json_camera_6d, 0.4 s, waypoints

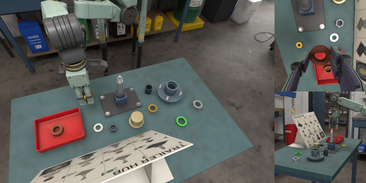R -179 8 565, -6 58 81, 25 80 -55, 44. Base. Camera 642, 7 -58 -81
{"arm": {"position": [-0.179, 0.008, 0.565], "rotation": [0.966, -0.168, 0.195, 0.249, 0.799, -0.547], "gripper": 0.044}, "base": [0.000, 0.000, 0.000]}

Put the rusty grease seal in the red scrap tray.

{"arm": {"position": [-0.243, 0.082, 0.596], "rotation": [0.935, -0.244, 0.256, 0.346, 0.776, -0.527], "gripper": 0.034}, "base": [0.000, 0.000, 0.000]}
